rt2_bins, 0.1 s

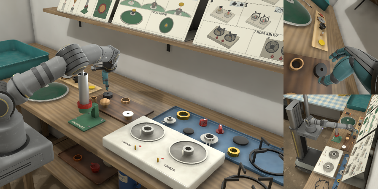R 617 141 900, -1 0 -100, 56 83 0, 61, tips 13 3 104, 18 76 106, 3 76 106. Base. Camera -253 -895 1499, 66 61 -43, 69 -73 2

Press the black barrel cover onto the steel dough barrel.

0 129 129 124 128 128 128 62 128 128 128 128 128 128 128 128 128 128 128 128
